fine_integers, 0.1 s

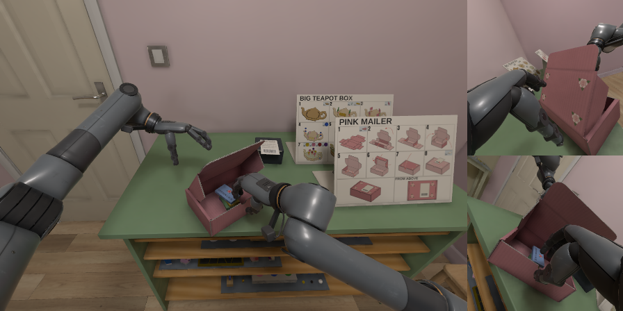R 512 -41 907, 34 24 -91, 74 52 42, 36, tips 17 18 124, 26 69 124, 6 71 124, -15 72 121. L 654 116 975, -25 -43 -87, -21 90 -38, 96, tips 16 13 122, 29 -105 124, 6 -107 125, -18 -107 121. Base. Camera 139 -3 1320, 82 -2 -57, -3 -100 0
51244,-4065,90650,13288,25662,5654,3553,1684,1818,12356,2555,6927,12449,560,7115,12438,-1482,7199,12099,65440,11616,97496,2191,-27786,6041,9600,1638,1307,12176,2892,-10468,12395,560,-10695,12484,-1799,-10703,12116,0,0,0

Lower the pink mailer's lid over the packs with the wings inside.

51645,-3198,89902,13273,25656,5667,2712,1684,2316,12356,2555,6526,12449,560,6615,12438,-1482,6700,12099,65409,11653,97529,2209,-27813,5985,9600,1650,1313,12200,2948,-10578,12411,560,-10665,12469,-1826,-10696,12121,4,0,1
